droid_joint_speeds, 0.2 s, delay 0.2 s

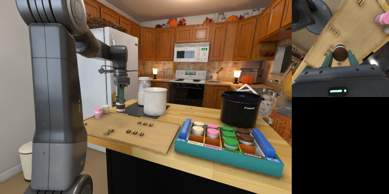R joints -54 16 76 0 88 68, 363 310 166, -1 1 -100, 24 97 0, 46. Torso joints 357. Base. Camera 66 -331 337, 56 80 -22, 82 -57 2

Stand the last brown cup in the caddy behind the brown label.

[0.57, -0.06, 0.06, 0.00, 0.00, -0.57, 0.61, 0.000, 0.000, 0.000, 0.00]
